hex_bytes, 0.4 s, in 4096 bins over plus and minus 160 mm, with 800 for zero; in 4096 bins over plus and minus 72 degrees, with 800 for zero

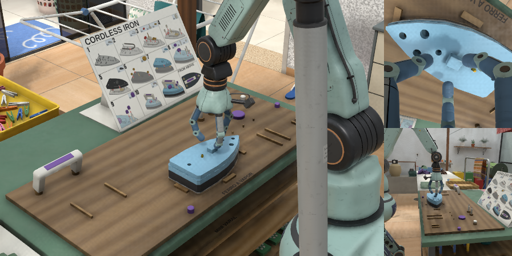R 56 805 1332, -1 100 -1, -70 -2 -71, 46, tips 0 -31 146, 27 15 146, -27 16 147. Base. Camera 912, 0 50 86, 100 0 0

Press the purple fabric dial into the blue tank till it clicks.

5E840C75B8077F893FA6C800800800800800800800800800800800800
